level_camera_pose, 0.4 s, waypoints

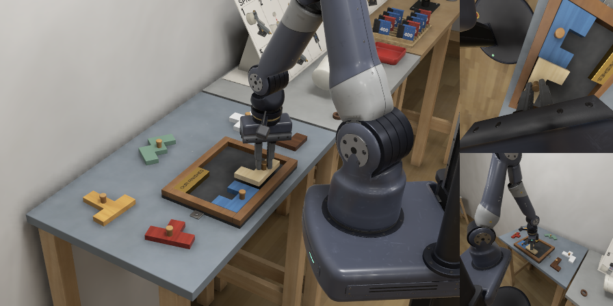R 90 825 1221, 0 100 1, -99 0 -15, 14. Base. Camera 887, 1 55 84, 100 -1 0
R522706555500600501401500485014 B500500500

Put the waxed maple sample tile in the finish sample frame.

R522707555500600501401500484000
